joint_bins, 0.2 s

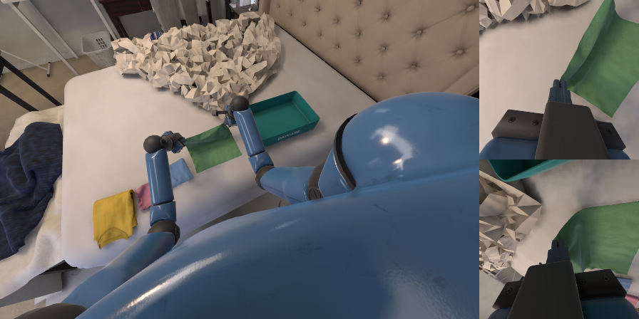R joints 6 20 94 9 -87 92, 646 -236 140, 46 11 -88, -88 14 -45, 2. L joints -14 18 92 15 -73 -60, 641 16 136, 51 -39 -77, -85 -35 -39, 2. Torso joints 585. Base. Camera 88 -29 809, 42 -22 -88, -45 -89 0

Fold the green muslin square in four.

128 134 112 128 134 127 0 130 135 112 131 133 125 14 128 128 128 128
